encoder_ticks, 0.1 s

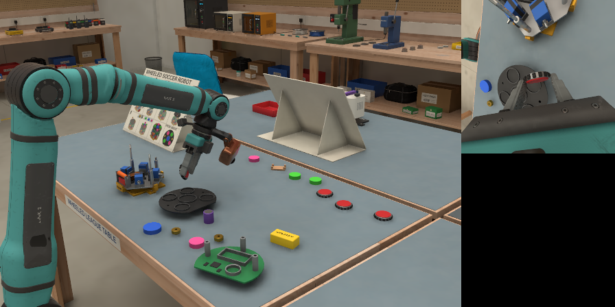R joints -9 6 103 9 94 63, 605 120 78, -41 9 -91, 76 58 -29, 50. Base. Camera -100 -1189 670, 52 78 -34, 82 -57 -4
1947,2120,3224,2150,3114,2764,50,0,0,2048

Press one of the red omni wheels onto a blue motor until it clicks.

1930,2133,3248,2317,3091,2619,40,0,0,2048
